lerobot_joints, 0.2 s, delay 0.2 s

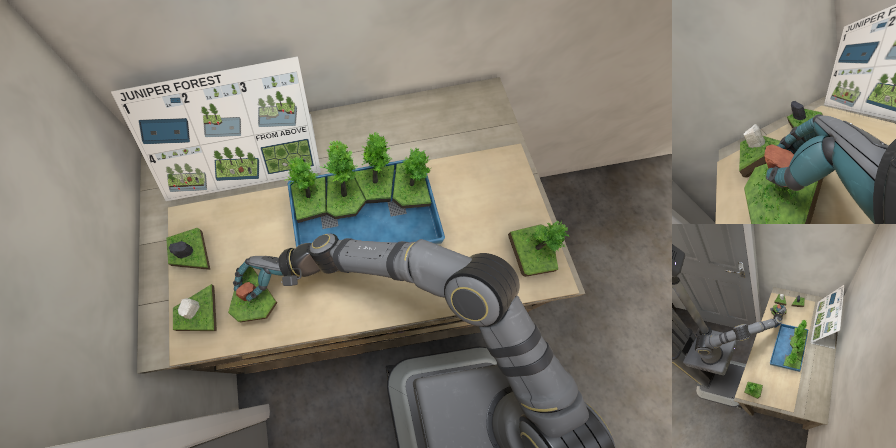R joints -17 61 36 77 -108 -26 127, 407 514 99, -55 67 -50, 77 63 0, 21, tips 11 22 104, 17 55 106, 3 55 105. Torso joints 498. Base. Camera 181 282 961, 37 1 -93, -15 -99 -7
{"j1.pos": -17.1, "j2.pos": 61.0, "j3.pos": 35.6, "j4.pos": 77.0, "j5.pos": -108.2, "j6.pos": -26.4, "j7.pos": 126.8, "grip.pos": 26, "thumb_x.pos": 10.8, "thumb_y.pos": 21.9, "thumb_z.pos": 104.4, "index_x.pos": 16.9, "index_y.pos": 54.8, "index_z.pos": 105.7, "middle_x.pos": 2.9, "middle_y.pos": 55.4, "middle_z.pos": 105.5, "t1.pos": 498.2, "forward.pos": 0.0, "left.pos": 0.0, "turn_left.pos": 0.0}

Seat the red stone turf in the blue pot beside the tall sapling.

{"j1.pos": -16.8, "j2.pos": 60.8, "j3.pos": 35.9, "j4.pos": 76.9, "j5.pos": -108.9, "j6.pos": -26.3, "j7.pos": 127.6, "grip.pos": 8, "thumb_x.pos": 16.8, "thumb_y.pos": 46.9, "thumb_z.pos": 95.4, "index_x.pos": 16.7, "index_y.pos": 38.8, "index_z.pos": 100.3, "middle_x.pos": 3.4, "middle_y.pos": 46.7, "middle_z.pos": 102.2, "t1.pos": 497.9, "forward.pos": 0.0, "left.pos": 0.0, "turn_left.pos": 0.0}
